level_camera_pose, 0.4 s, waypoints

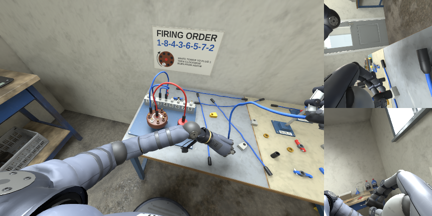R 286 173 136, -91 30 -28, -41 -55 73, 11, tips 15 33 124, 23 58 126, 6 59 125, -10 43 56, -22 42 51. L 302 555 265, 67 59 44, -57 4 82, 10, tips 16 -34 124, 24 -58 126, 6 -59 125, -10 -42 56, -22 -42 51. Base. Camera 638, 0 74 67, 100 0 0
R572543284409530472459445573011t500500500i500500500m500500500r500500500l500500500 L575639316567559544443504582010t500500500i500500500m500500500r500500500l500500500 B500500500

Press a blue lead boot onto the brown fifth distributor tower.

R560540276425559470434436540000t503523491i498487495m499490496r500499500 L550627318563560548438501579000t501484494i499509497m499508496l501500500
